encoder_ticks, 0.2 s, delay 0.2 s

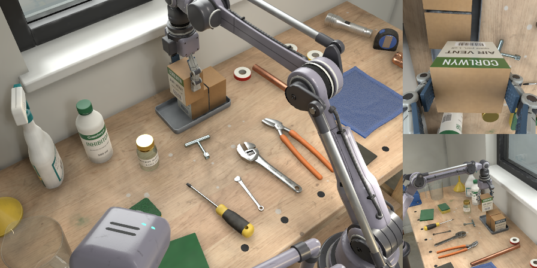R joints -4 39 89 0 90 -88, 583 38 1048, -1 0 -100, -100 -2 1, 74. Camera -151 469 1768, 57 -36 -74, -58 -82 -4
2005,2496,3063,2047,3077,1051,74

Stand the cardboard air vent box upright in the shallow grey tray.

1982,2618,2975,2048,3076,1088,71
